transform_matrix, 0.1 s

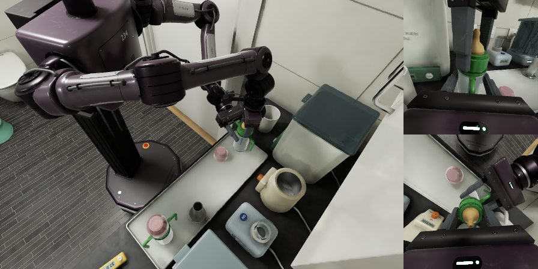R 564 35 139, 0 -1 -100, -30 95 -1, 57. L 565 37 88, 74 -66 -17, -66 -75 1, 57. Base. Camera 540 -462 775, -16 54 -83, 95 31 2
right matrix: -0.954 -0.300 -0.002 0.564 -0.300 0.954 -0.009 0.035 0.005 -0.008 -1.000 0.139; gripper: 0.057
left matrix: 0.133 -0.665 0.735 0.565 -0.109 -0.747 -0.656 0.037 0.985 0.007 -0.172 0.088; gripper: 0.057
base: 0.000 0.000 0.000

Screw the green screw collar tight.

right matrix: -0.970 -0.242 -0.001 0.564 -0.242 0.970 -0.005 0.036 0.003 -0.004 -1.000 0.140; gripper: 0.050
left matrix: 0.132 -0.661 0.739 0.565 -0.112 -0.750 -0.651 0.037 0.985 0.004 -0.173 0.087; gripper: 0.050
